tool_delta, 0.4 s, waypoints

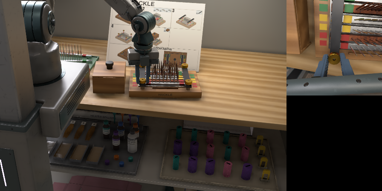R 10 648 1262, 0 100 -1, 99 0 16, 26. Base. Camera 716, 1 49 87, 100 -2 0

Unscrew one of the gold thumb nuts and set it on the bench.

R502499500501501386474 B500500500
